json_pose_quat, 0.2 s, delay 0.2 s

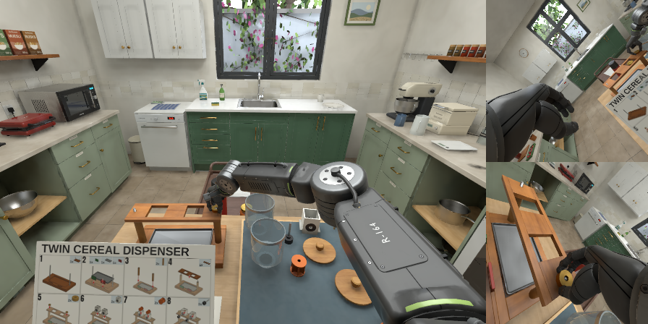R 709 -240 180, 0 0 -100, 100 8 0, 18, tips 7 24 103, 27 50 104, 8 59 105, -9 36 47, -18 35 43. L 573 331 454, 36 -11 -93, -79 50 -36, 16, tips 13 -25 105, 20 -53 105, 5 -54 106, -8 -34 55, -18 -33 50. Base. Head -28 27. Camera 137 -41 672, 78 -41 -46, -47 -88 0
{"right": {"position": [0.709, -0.240, 0.180], "rotation": [0.000, -0.678, -0.735, 0.000], "gripper": 0.018, "thumb": [0.007, 0.024, 0.103], "index": [0.027, 0.050, 0.104], "middle": [0.008, 0.059, 0.105], "ring": [-0.009, 0.036, 0.047], "little": [-0.018, 0.035, 0.043]}, "left": {"position": [0.573, 0.331, 0.454], "rotation": [0.130, -0.483, 0.855, -0.138], "gripper": 0.016, "thumb": [0.013, -0.025, 0.105], "index": [0.020, -0.053, 0.105], "middle": [0.005, -0.054, 0.106], "ring": [-0.008, -0.034, 0.055], "little": [-0.018, -0.033, 0.050]}, "base": [0.000, 0.000, 0.000], "head": [-0.485, 0.476]}

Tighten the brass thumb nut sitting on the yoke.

{"right": {"position": [0.708, -0.240, 0.181], "rotation": [0.000, -0.810, -0.587, 0.001], "gripper": 0.005, "thumb": [0.021, 0.063, 0.080], "index": [0.017, 0.030, 0.093], "middle": [0.004, 0.036, 0.094], "little": [-0.018, 0.034, 0.044]}, "left": {"position": [0.572, 0.331, 0.455], "gripper": 0.017, "thumb": [0.013, -0.024, 0.105], "middle": [0.005, -0.053, 0.106]}}
